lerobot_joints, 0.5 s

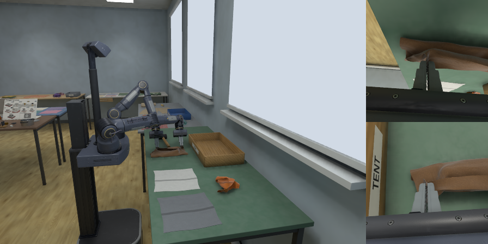R joints -28 100 38 15 -85 106 -51, 588 39 68, 2 -61 -79, -100 -2 -1, 2. L joints 8 45 12 119 29 18 -117, 392 37 67, 1 -61 -80, 100 2 0, 2. Torso joints 595. Base. Camera 312 -1622 688, 17 95 -25, 99 -17 0
{"right_j1.pos": -28.1, "right_j2.pos": 100.0, "right_j3.pos": 37.8, "right_j4.pos": 15.4, "right_j5.pos": -85.2, "right_j6.pos": 105.6, "right_j7.pos": -50.5, "right_grip.pos": 2, "left_j1.pos": 8.0, "left_j2.pos": 45.2, "left_j3.pos": 12.0, "left_j4.pos": 118.7, "left_j5.pos": 29.5, "left_j6.pos": 18.0, "left_j7.pos": -116.5, "left_grip.pos": 2, "t1.pos": 594.8, "forward.pos": 0.0, "left.pos": 0.0, "turn_left.pos": 0.0}

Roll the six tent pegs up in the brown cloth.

{"right_j1.pos": -26.5, "right_j2.pos": 96.8, "right_j3.pos": 35.5, "right_j4.pos": 28.8, "right_j5.pos": -87.7, "right_j6.pos": 101.3, "right_j7.pos": -43.4, "right_grip.pos": 2, "left_j1.pos": 21.0, "left_j2.pos": 49.4, "left_j3.pos": 19.7, "left_j4.pos": 118.1, "left_j5.pos": 30.0, "left_j6.pos": 19.2, "left_j7.pos": -125.1, "left_grip.pos": 0, "t1.pos": 594.8, "forward.pos": 0.0, "left.pos": -0.1, "turn_left.pos": 0.0}
